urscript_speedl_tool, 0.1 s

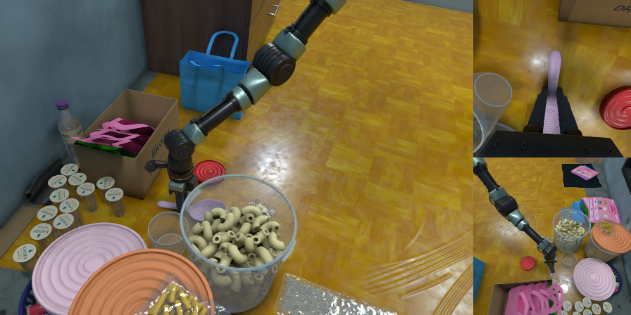R -101 787 609, 0 100 0, 26 0 97, 18. Camera 800, 5 69 73, 100 -7 0

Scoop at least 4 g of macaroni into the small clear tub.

speedl(in_tool([0.000, -0.001, -0.090, 0.00, 0.00, 0.00]), a=5)
rq_move(255)
